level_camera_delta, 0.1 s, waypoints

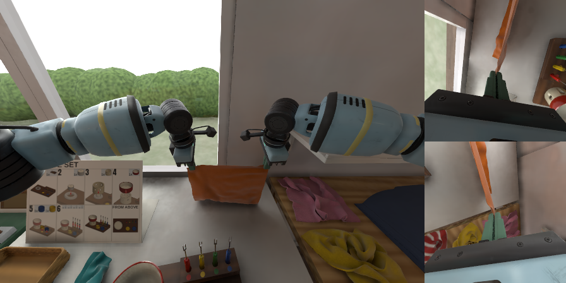R 193 312 401, 9 95 29, -1 -29 96, 2. L -71 314 396, 10 96 27, 2 27 -96, 2. Base. Head 0 29. Camera 576, 0 48 88, 100 0 0

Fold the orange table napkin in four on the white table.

R500520460497500500499 L500520460497500501498 B500500500 E501500
